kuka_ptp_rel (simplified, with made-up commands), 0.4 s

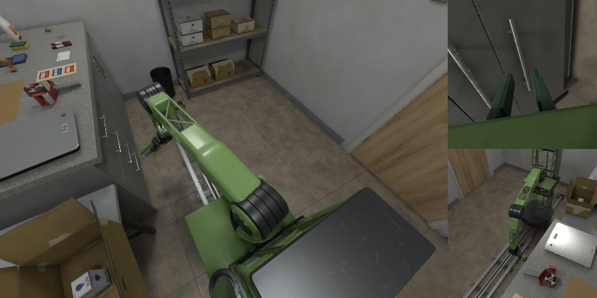R joints -11 86 80 95 58 -75, 896 374 424, 3 86 -50, -1 -50 -87, 32. Torso joints 599. Base. Camera 2 160 1508, 48 -28 -83, -50 -87 0

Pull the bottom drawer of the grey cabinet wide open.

PTP_REL {A1 -2.77, A2 2.13, A3 -3.43, A4 1.89, A5 -0.82, A6 1.47}
